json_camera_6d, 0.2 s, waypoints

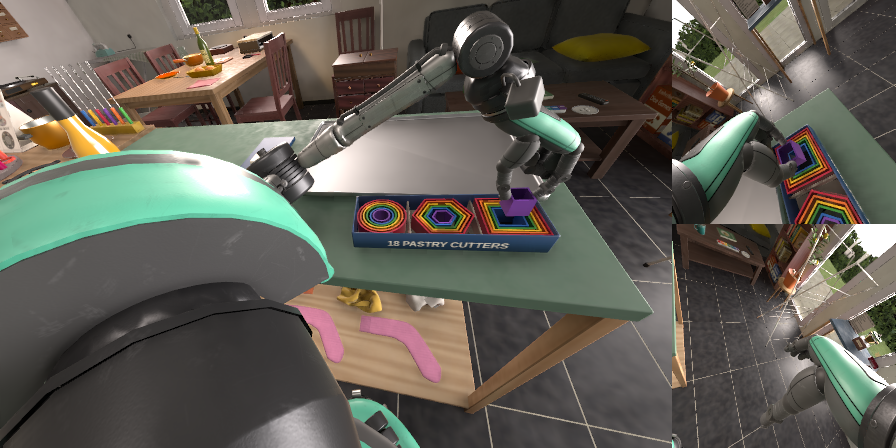R 462 7 -116, 14 70 70, 83 -47 31, 96, tips 15 -12 123, 21 106 124, 4 106 125, -13 107 122, -28 104 102. L 284 -49 373, 13 71 69, -98 -1 20, 16, tips 16 -26 124, 15 -69 125, 7 -45 63, -11 -42 56, -22 -41 51. Base. Head 57 40. Camera 354, -14 -70 -70
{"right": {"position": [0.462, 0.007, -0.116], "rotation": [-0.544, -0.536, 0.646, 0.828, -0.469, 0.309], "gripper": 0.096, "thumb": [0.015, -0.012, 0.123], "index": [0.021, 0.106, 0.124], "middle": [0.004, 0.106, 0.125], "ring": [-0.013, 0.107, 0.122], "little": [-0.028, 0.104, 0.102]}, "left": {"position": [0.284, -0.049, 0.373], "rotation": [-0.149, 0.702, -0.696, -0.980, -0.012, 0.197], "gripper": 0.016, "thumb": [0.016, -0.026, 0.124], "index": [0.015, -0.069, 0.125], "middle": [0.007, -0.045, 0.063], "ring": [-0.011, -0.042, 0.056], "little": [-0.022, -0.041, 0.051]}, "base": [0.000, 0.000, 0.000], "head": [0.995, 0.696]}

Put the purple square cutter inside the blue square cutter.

{"right": {"position": [0.462, 0.007, -0.116], "rotation": [-0.544, -0.536, 0.645, 0.828, -0.469, 0.309], "gripper": 0.096, "thumb": [0.015, -0.012, 0.123], "index": [0.021, 0.106, 0.124], "middle": [0.004, 0.106, 0.125], "ring": [-0.013, 0.107, 0.122], "little": [-0.028, 0.104, 0.102]}, "left": {"position": [0.286, -0.047, 0.373], "rotation": [-0.150, 0.703, -0.695, -0.979, -0.008, 0.202], "gripper": 0.000, "thumb": [0.015, -0.033, 0.123], "index": [0.017, -0.061, 0.123], "middle": [0.007, -0.044, 0.063], "ring": [-0.011, -0.043, 0.056], "little": [-0.021, -0.041, 0.051]}, "base": [0.000, 0.000, 0.000], "head": [0.993, 0.695]}
